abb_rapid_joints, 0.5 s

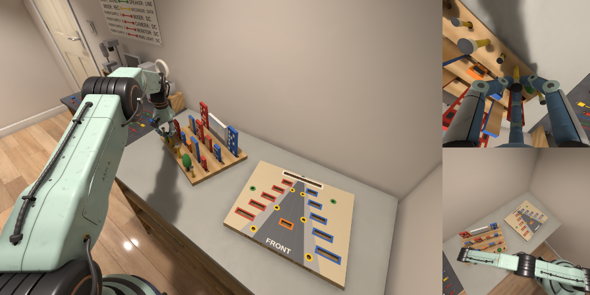R joints -40 65 45 -4 66 -45, 519 442 105, 0 0 -100, 7 100 0, 14, tips 0 -14 146, 13 7 146, -13 8 146. Torso joints 302. Base. Camera 99 -220 683, 57 47 -67, 62 -79 -3
MoveAbsJ [-39.6,65.2,44.5,-4.2,65.9,-44.6], vmax, fine, tool0;
g_MoveTo 13.7;
Set_thumb [0.0,-14.1,145.9];
Set_index [13.2,7.5,145.7];
Set_middle [-13.2,7.7,146.0];
Set_torso [301.8];
Set_base [0.0,0.0,0.0];

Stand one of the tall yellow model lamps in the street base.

MoveAbsJ [-38.4,53.7,53.0,-4.0,68.8,-46.1], vmax, fine, tool0;
g_MoveTo 0.5;
Set_thumb [0.0,-3.0,140.2];
Set_index [-1.8,-0.6,137.2];
Set_middle [1.7,-1.6,137.2];
